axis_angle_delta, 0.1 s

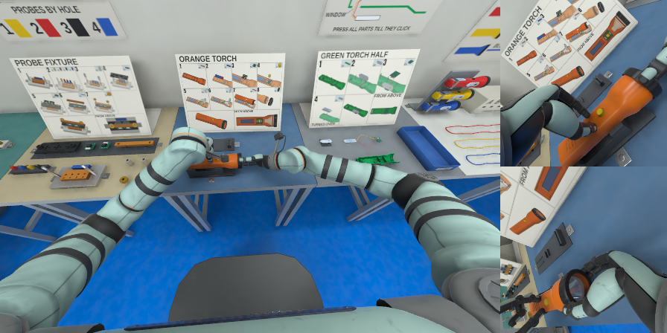R 496 0 854, 1 100 1, 50 0 -86, 52, tips 12 5 104, 18 70 105, 3 70 105. L 494 102 884, 2 0 -100, -100 0 -2, 4, tips 13 -28 105, 13 -51 105, 6 -37 62. Base. Head -4 48. Camera 133 -7 1350, 56 -4 -83, -7 -100 1

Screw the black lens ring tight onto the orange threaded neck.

right position: 0.2 0.1 -0.2; rotation: -0.01 1.00 0.02 28.6; gripper: 3.7; thumb: 0.1 1.8 -0.1; index: -0.1 -0.9 0.0; middle: 0.0 -0.4 0.0
left position: 0.0 0.0 -1.4; rotation: 0.19 0.98 -0.07 1.3; gripper: 0.0; thumb: 0.2 -0.8 -0.3; index: 0.0 -0.2 0.1; middle: 0.0 0.0 -0.1
base: 0.0 0.0 0.0
